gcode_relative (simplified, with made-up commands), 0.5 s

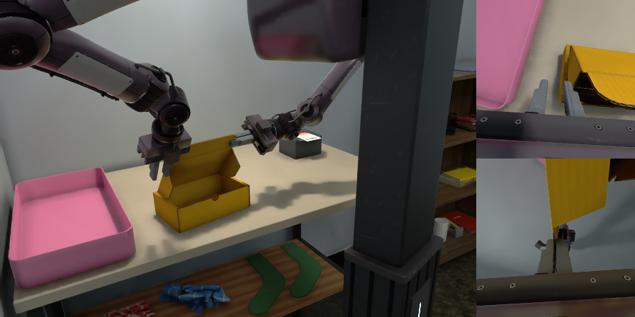R 381 -51 197, 12 99 0, -78 10 -62, 2. L 397 175 166, 51 -7 -86, -9 -100 2, 22. Base. Camera -373 616 500, 70 -63 -33, -68 -73 -5

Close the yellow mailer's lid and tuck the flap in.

T1 G91 G1 X-26.6 Y3.3 Z-28.7 A-1.3 B-13.5 C0.1 S3.9
T2 G91 G1 X52.6 Y-72.8 Z-8.5 A-10.9 B10.5 C-19.4 S62.4
